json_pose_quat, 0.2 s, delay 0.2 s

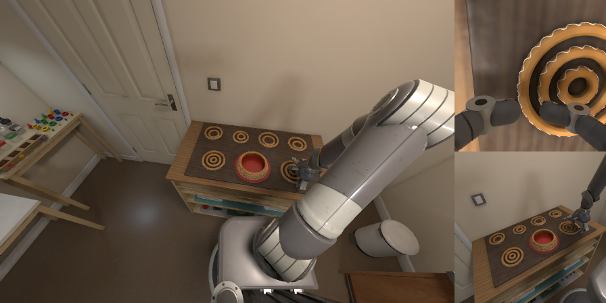R 434 -263 59, 15 -2 -99, 97 -17 15, 18, tips 0 -22 158, 30 125 157, 0 19 160, -30 124 157. Base. Camera 15 156 872, 61 0 -79, 0 -100 0
{"arm": {"position": [0.434, -0.263, 0.059], "rotation": [0.056, 0.762, 0.643, 0.050], "gripper": 0.018, "thumb": [0.000, -0.022, 0.158], "index": [0.030, 0.125, 0.157], "middle": [0.000, 0.019, 0.160], "ring": [-0.030, 0.124, 0.157]}, "base": [0.000, 0.000, 0.000]}

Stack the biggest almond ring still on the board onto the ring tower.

{"arm": {"position": [0.434, -0.262, 0.050], "rotation": [0.057, 0.762, 0.643, 0.050], "index": [0.030, 0.125, 0.156], "middle": [0.000, 0.020, 0.160]}}
